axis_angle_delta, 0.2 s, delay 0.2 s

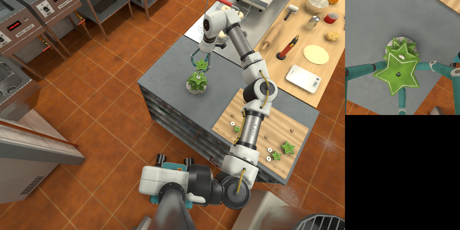R 682 -84 245, 1 1 -100, -87 50 0, 63, tips 0 -42 199, 31 18 199, -31 17 199. Base. Camera 47 2 1022, 36 5 -93, 14 -99 0

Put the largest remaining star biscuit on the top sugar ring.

position: -0.1 0.0 -3.2; rotation: -0.29 -0.96 0.03 0.6; gripper: 4.7; thumb: 0.0 1.3 -0.2; index: -0.4 -1.1 -0.2; middle: 0.1 -0.8 -0.1
base: 0.0 0.0 0.0
